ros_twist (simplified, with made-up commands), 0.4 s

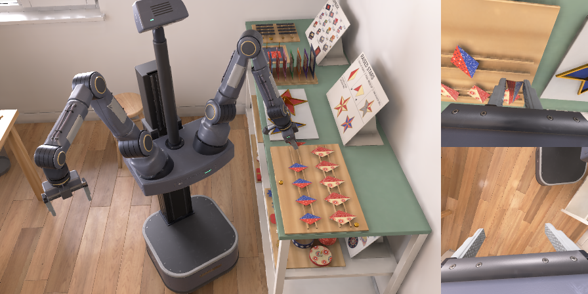R 284 -516 292, 0 0 -100, 0 100 0, 110. L 273 469 66, 21 38 -90, -87 49 0, 30. Base. Camera 1306 -501 1355, -64 36 -68, 51 86 -3

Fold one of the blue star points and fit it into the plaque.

right_twist: {linear: {x: -0.001, y: 0.000, z: 0.000}, angular: {x: 0.00, y: 0.00, z: 0.00}}
right_gripper: {position: 0.110}
left_twist: {linear: {x: -0.059, y: 0.046, z: 0.055}, angular: {x: -0.19, y: 0.11, z: 0.01}}
left_gripper: {position: 0.019}
cmd_vel: {linear: {x: 0.000, y: 0.000}, angular: {z: 0.000}}
